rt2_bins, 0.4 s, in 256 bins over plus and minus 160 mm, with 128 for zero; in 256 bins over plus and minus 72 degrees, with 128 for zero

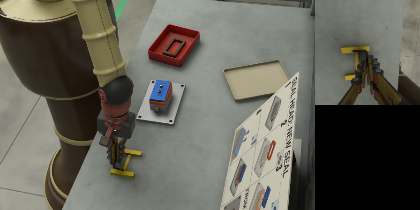R 399 -346 885, -14 -2 -99, -97 -17 14, 4. Camera 929 -1018 1945, -34 61 -72, 91 42 -8

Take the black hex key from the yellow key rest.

0 105 123 133 120 166 126 254
